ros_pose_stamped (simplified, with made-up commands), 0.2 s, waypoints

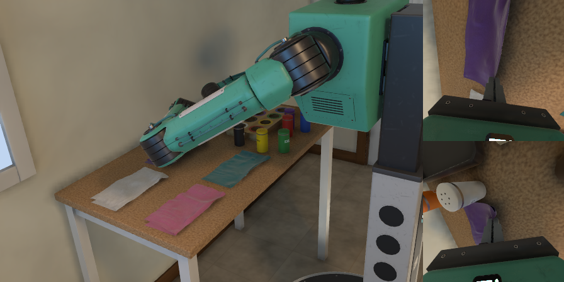R 657 -82 37, 38 0 -93, -93 0 -38, 2. L 655 87 38, 38 1 -92, -93 0 -38, 2. Base. Camera -359 1152 779, 56 -71 -43, -81 -58 -8
right_pose: {position: {x: 0.6566, y: -0.0821, z: 0.0374}, orientation: {x: -0.693, y: 0.696, z: -0.135, w: 0.136}}
right_gripper: {position: 0.0020}
left_pose: {position: {x: 0.6550, y: 0.0869, z: 0.0384}, orientation: {x: -0.695, y: 0.693, z: -0.134, w: 0.140}}
left_gripper: {position: 0.0019}
base: {forward: 0.0000, left: 0.0000, turn_left: 0.000}

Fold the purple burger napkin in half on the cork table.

right_pose: {position: {x: 0.6397, y: -0.0825, z: 0.0273}, orientation: {x: -0.691, y: 0.693, z: -0.146, w: 0.143}}
right_gripper: {position: 0.0029}
left_pose: {position: {x: 0.6385, y: 0.0873, z: 0.0283}, orientation: {x: -0.692, y: 0.691, z: -0.144, w: 0.151}}
left_gripper: {position: 0.0026}
